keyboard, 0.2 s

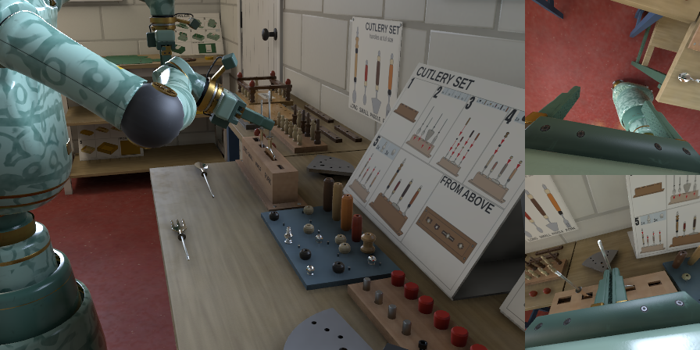R 7 261 1078, 86 47 21, 24 0 -97, 3. L -260 212 1430, 0 100 0, 24 0 -97, 110. Base. Camera 402, 0 33 94, 100 1 0

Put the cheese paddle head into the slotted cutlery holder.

R> z25
